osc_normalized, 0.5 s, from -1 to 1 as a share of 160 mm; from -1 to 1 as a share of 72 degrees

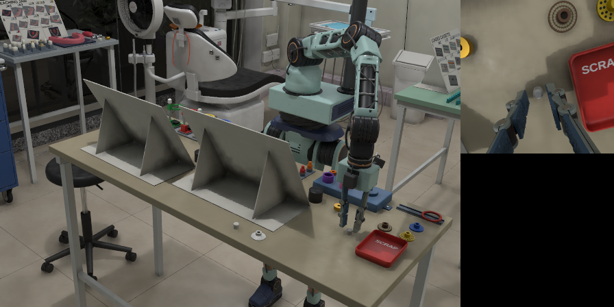R 465 463 899, 0 -1 -100, 0 100 -1, 30. Base. Camera 1661 1005 1676, -70 -58 -41, -65 76 3

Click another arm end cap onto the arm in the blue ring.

[0.001, 0.000, -0.072, 0.000, 0.000, 0.000, 0.57, 0.000, 0.000, 0.000]
